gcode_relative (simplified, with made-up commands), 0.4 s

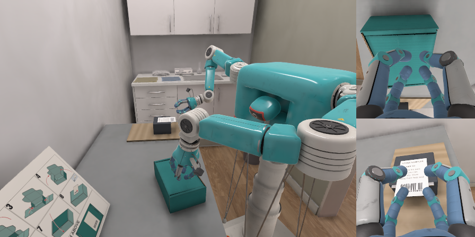R 317 -504 952, 93 -20 -32, -37 -50 -78, 36, tips 0 -25 123, 25 0 123, 0 25 123, -25 0 124. L 524 86 948, 11 -21 -97, 71 70 -7, 20, tips 0 17 123, 17 0 123, 0 -17 123, -16 0 123. Base. Camera 710 565 1374, -32 -86 -40, -94 35 -1

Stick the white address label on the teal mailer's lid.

T1 G91 G1 X-39.1 Y17.9 Z-16.7 A-7.8 B-3.6 C6.1 S36.2
